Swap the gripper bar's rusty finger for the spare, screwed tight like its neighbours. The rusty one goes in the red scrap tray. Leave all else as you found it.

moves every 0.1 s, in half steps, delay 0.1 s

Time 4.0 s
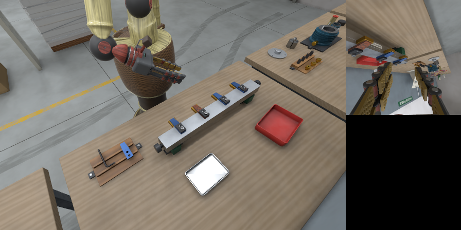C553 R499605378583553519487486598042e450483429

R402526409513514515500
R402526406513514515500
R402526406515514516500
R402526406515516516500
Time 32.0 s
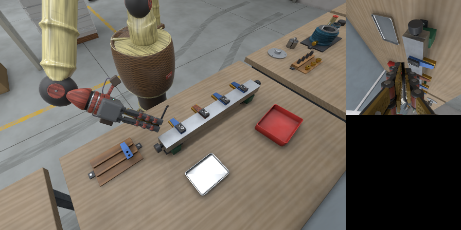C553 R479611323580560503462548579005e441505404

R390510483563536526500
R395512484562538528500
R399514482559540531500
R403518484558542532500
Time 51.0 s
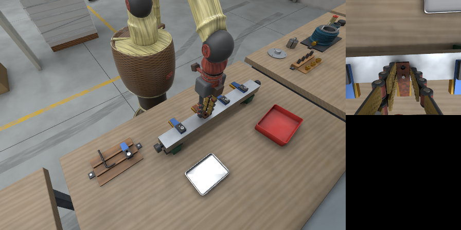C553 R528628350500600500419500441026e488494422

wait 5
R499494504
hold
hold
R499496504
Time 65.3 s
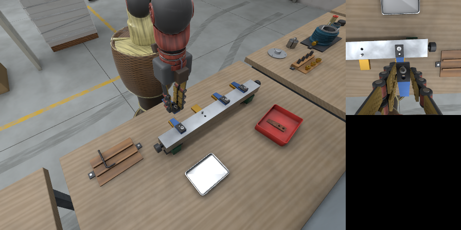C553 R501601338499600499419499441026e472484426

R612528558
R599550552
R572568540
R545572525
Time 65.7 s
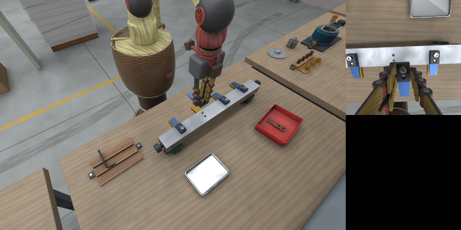C553 R524608348499600500419499441026e481485429

R520560513
R507540507
R502522504
R499514504
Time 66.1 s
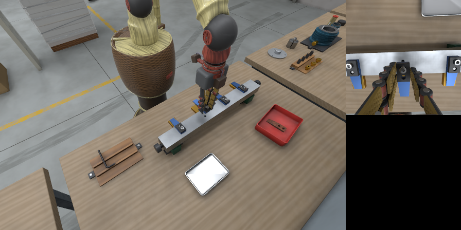C553 R528620350500600500419500441026e486489425

R500510503
R500508503
hold
R500498503
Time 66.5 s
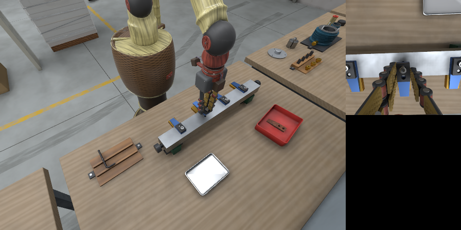C553 R528623350500600500419500441026e487491424

hold
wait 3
R499502501
R499510501
R499514501
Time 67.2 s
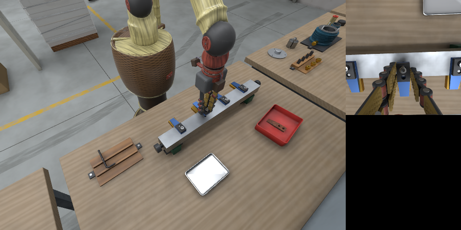C553 R528624350500600500419500441026e487491424

R500512503
R499510504
R499510504500502500518
hold
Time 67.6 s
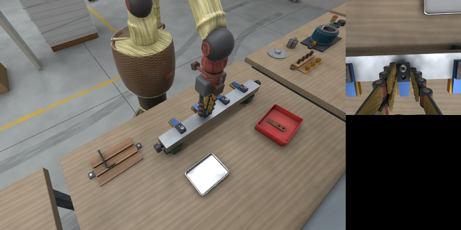C553 R528627350500600500419500441026e488493422

hold
hold
hold
hold
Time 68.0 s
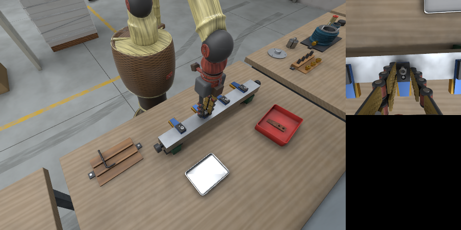C553 R528628350500600500419500442028e488493422

hold
hold
hold
hold
R500480503
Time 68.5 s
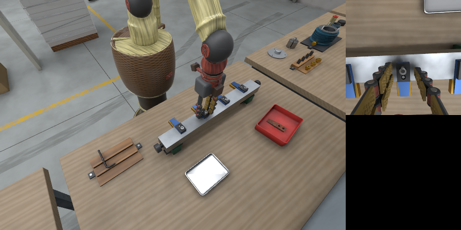C553 R528628350500600500419500442044e488493422

R499460501497502500473
R493444499496512499500
R480444498496524496500
R458450486493546493500
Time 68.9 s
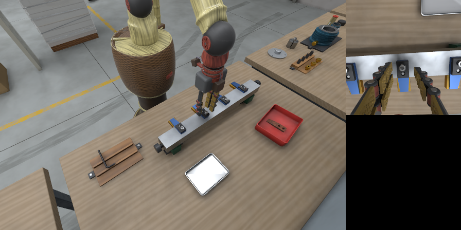C553 R528623350500600499418500443044e486490425

R433460475490564490500
R415472468490572488500
R407482465492574488500
R405490464497574486500
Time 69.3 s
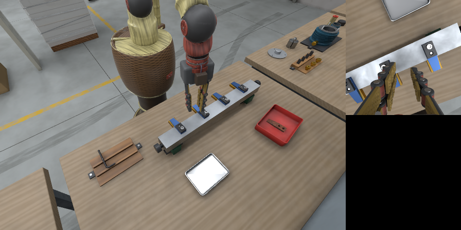C553 R518614346505600492403503476030e477484430

R404496462500574486500
R401500462501574487500
R398502462505574488500
R397506464509574487500
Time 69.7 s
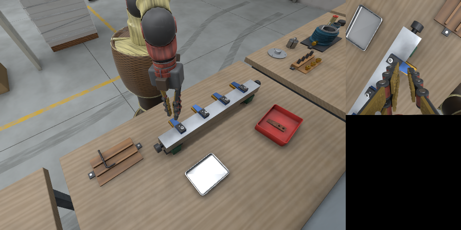C553 R495613337510599486408514536017e468483429

R395508463511572485500
R395512463515572487500
R397514464518572487500
R398516462521570489500
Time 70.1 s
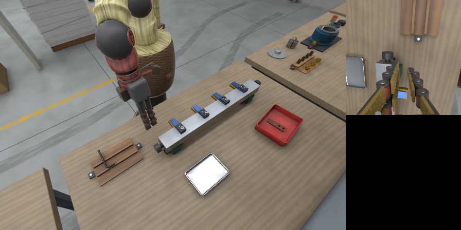C553 R472615329514598489441517579017e458487422

R400516464524570489500
R401520465528570491500
R404522468529568492500
R407526468532566492500
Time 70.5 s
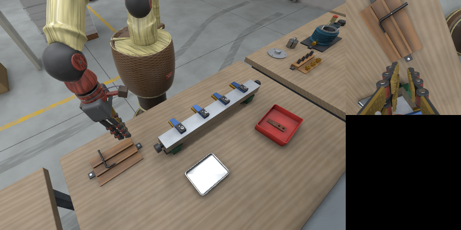C553 R451620321519598498490504599017e447495410

R410528471534566493500
R414530472538564494500
R420534474541562497500
R430540478544560497500
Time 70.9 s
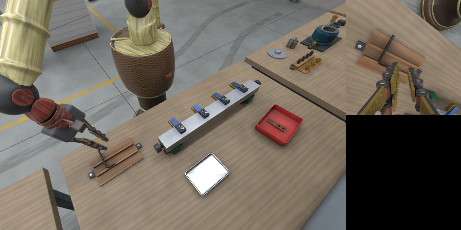C553 R434625315527596510531481593017e434510396

R441546484542556499500
R460544493535544500500
R482536502525530499500
R499516504511516500500
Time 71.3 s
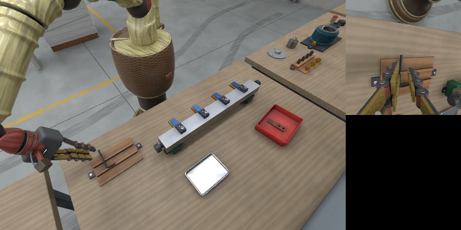C553 R418636310538588528566453559017e423534384

R502504504
R500494503
hold
R500500503
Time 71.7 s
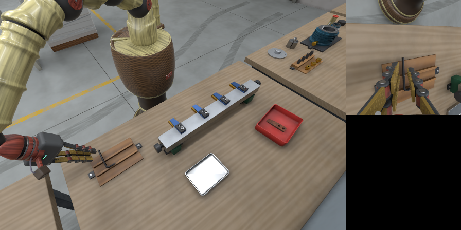C553 R418638310540587530570450551017e422538382

R506512508
R513524515
R515526516
R515522514500500500500
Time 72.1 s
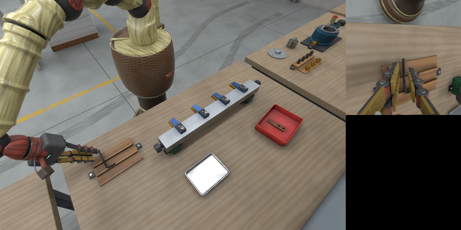C553 R419641311540587529570450551017e422538382

R512518511
R509516511
R506510508
hold
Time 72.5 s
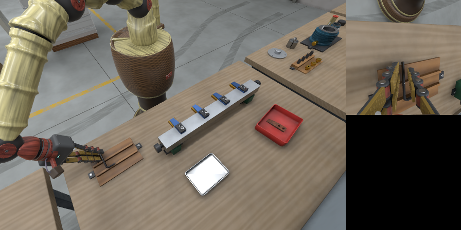C553 R422646313540587530570450551017e423539382

hold
R500496503500500500483
hold
hold
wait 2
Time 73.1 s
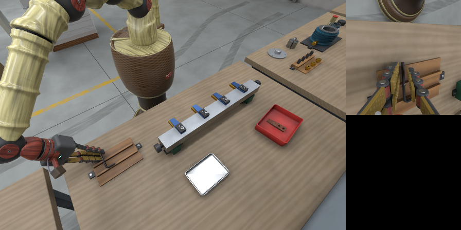C553 R422647313540587530570450551017e423539382

hold
hold
hold
hold
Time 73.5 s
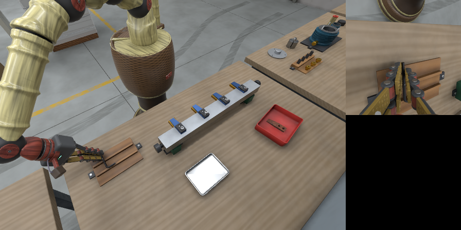C553 R422647313540587530570450551006e423539382

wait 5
R499496504
hold
hold
hold
R502478504499498499500
R506456505497492497500
R523436508488476492500
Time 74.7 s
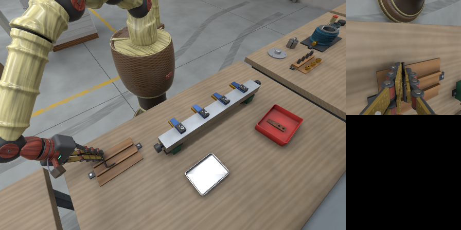C553 R422646314540587530569450552005e423538382

R546428513480458484500
R570428516474446478500
R587430518472438474500
R597438522471434473500
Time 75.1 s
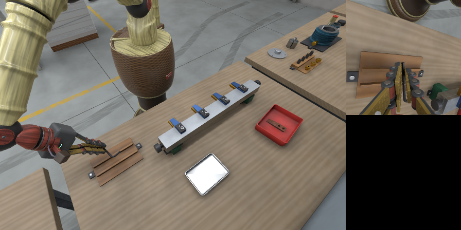C553 R429635315540587529553452570005e429526386

R600444522469434474500
R604448523469436474500
R607452523471436473500
R607454523469436471500
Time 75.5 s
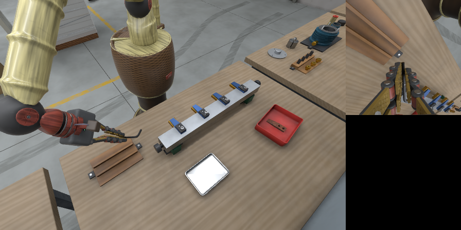C553 R452621319542586529499468595005e440514391

R607456523469436471500
R608460525469436471500
R611464524469436471500
R611464524468436470500
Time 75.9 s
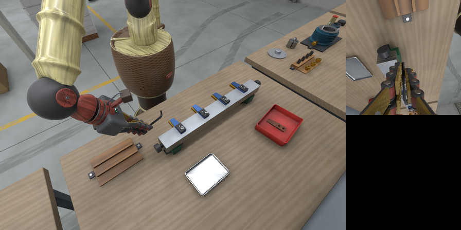C553 R476613323544585530451494587005e450507396

R608466525468436470500
R608470525468436470500
R610474523468436470500
R607478523468438470500
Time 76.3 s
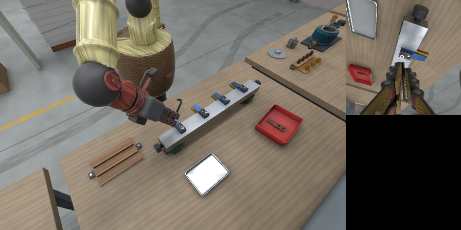C553 R499607327546583532419525553005e461503400

R605482522468438470500
R604486523468438470500
R601494523466438469500
R593506521466440469500
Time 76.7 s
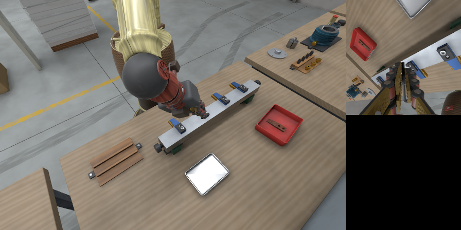C553 R522604331548581534413549504005e471503401

R581516518468444470500
R556526514477458475500
R530528509485472484500
R509518505491486492500
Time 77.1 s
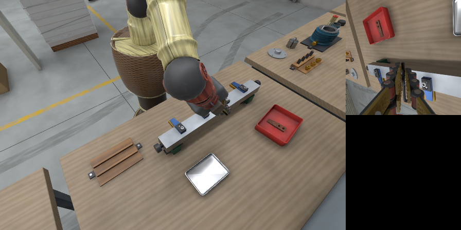C553 R538606334549579536430560463005e478507401

hold
hold
Re505504486
hold
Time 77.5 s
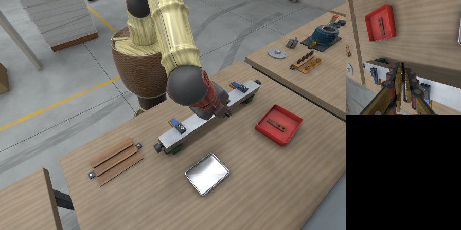C553 R541610334550579536437562453005e479508400

hold
R500510503500494500500
R499520504500488500500
R500524503
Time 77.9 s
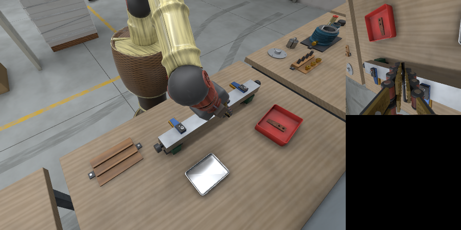C553 R541611334549579537437561452005e480509399

R500518500
R499512504
R497504506499500499500
R500500506
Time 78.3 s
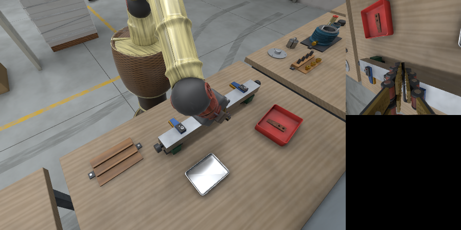C553 R541616334548579539439562450005e481512397

R503498506
R504500507
R504500507
R502498504503500494500
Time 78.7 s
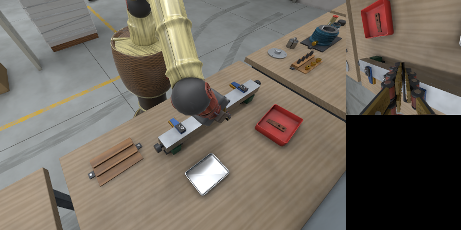C553 R541616335548579539439562450005e481512397

R497496500508500488500
R494498497512500484500
R494498497515500481500
R494498497515500481500
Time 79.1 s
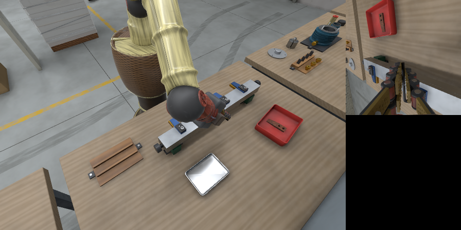C553 R541617335553573543444568453005e479516394

R493498496515500481500
R494500497515500481500
R493500496514500483500
R494500497512500484500
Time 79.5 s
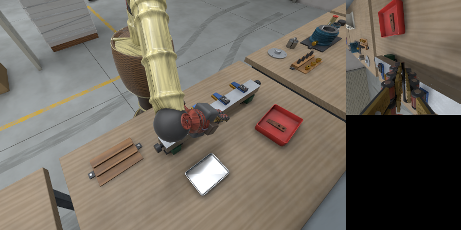C553 R540617333562560551454580462005e476524388

R493498499509500487500
R494498500505500491500
hold
R500496503499500499500
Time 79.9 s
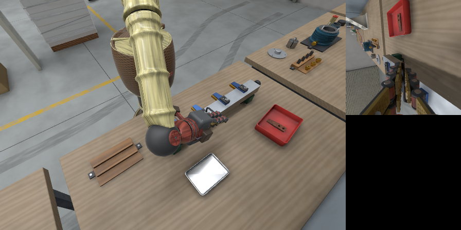C553 R538618333567550555461587469005e474530384

hold
R497496503500502500500
R493496499500516500500
R484496496497528500500
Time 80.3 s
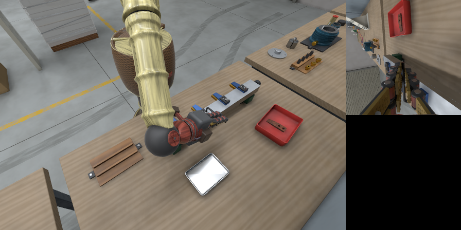C553 R538618333567550555462587469005e474530384

R483494495497530500500
R486494498499522501511
R494498500501510501500
hold
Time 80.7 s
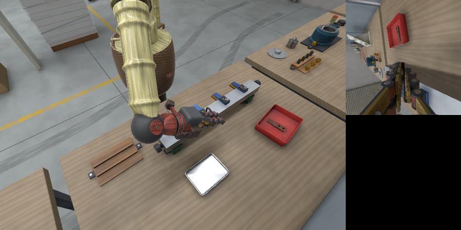C553 R535617331577550540456587476005e469522389

R499498501500500500500
hold
hold
R496494504
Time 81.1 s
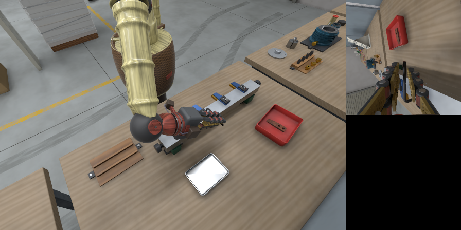C553 R535618331577550539456587476017e469522389

R484486496
R473478491497500506483
R474472498487498523500
R486472515473494543500
